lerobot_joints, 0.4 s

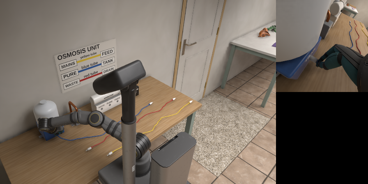R joints -12 74 53 49 97 -86 -25, 601 226 49, 38 18 -91, 0 -98 -19, 0, tips 13 32 105, 14 45 106, 6 38 53. Torso joints 556. Base. Camera -490 506 1074, 61 -56 -56, -66 -75 2
{"j1.pos": -11.8, "j2.pos": 73.5, "j3.pos": 52.9, "j4.pos": 48.9, "j5.pos": 96.9, "j6.pos": -86.4, "j7.pos": -25.4, "grip.pos": 0, "thumb_x.pos": 12.5, "thumb_y.pos": 31.7, "thumb_z.pos": 105.0, "index_x.pos": 13.6, "index_y.pos": 44.7, "index_z.pos": 105.9, "middle_x.pos": 5.5, "middle_y.pos": 37.6, "middle_z.pos": 53.1, "t1.pos": 556.2, "forward.pos": 0.0, "left.pos": 0.0, "turn_left.pos": 0.0}

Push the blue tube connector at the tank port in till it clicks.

{"j1.pos": -11.0, "j2.pos": 72.7, "j3.pos": 53.0, "j4.pos": 51.2, "j5.pos": 96.7, "j6.pos": -86.0, "j7.pos": -24.0, "grip.pos": 8, "thumb_x.pos": 12.6, "thumb_y.pos": 24.8, "thumb_z.pos": 104.7, "index_x.pos": 12.6, "index_y.pos": 53.5, "index_z.pos": 105.0, "middle_x.pos": 5.5, "middle_y.pos": 37.2, "middle_z.pos": 60.1, "t1.pos": 556.2, "forward.pos": 0.1, "left.pos": 0.1, "turn_left.pos": 0.0}
